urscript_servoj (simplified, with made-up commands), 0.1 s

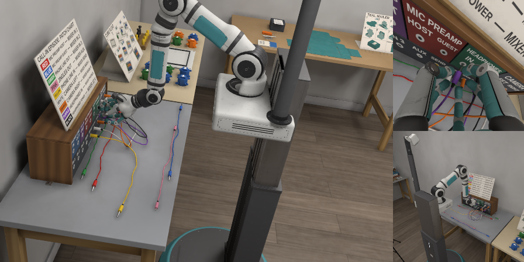R joints 13 56 124 -10 -55 108, 617 -93 145, 82 -5 -57, -23 -94 -25, 37, tips 0 -26 147, 25 -8 146, 15 21 147, -15 21 146, -26 -8 146. Torso joints 908. Camera 221 1493 1169, 0 -84 -55, -99 -8 13
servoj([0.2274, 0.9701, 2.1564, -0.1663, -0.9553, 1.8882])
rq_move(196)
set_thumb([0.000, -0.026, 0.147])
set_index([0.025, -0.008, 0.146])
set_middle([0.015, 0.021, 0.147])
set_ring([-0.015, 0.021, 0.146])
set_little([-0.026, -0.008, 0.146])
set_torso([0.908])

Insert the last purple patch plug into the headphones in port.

servoj([0.2323, 0.9826, 2.1563, -0.1769, -0.9750, 1.8828])
rq_move(225)
set_thumb([0.000, -0.015, 0.147])
set_index([0.014, -0.005, 0.146])
set_middle([0.009, 0.012, 0.147])
set_ring([-0.009, 0.012, 0.146])
set_little([-0.016, -0.005, 0.146])
